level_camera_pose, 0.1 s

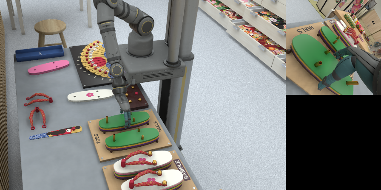R -37 952 1102, -4 100 -1, 33 1 -94, 81, tips 13 -10 103, 18 89 104, 3 89 106. Base. Camera 984, 3 60 80, 100 -5 0
R491738525496600499533501406081t500500500i500500500m500500500 B500500500

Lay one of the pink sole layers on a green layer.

R491734526
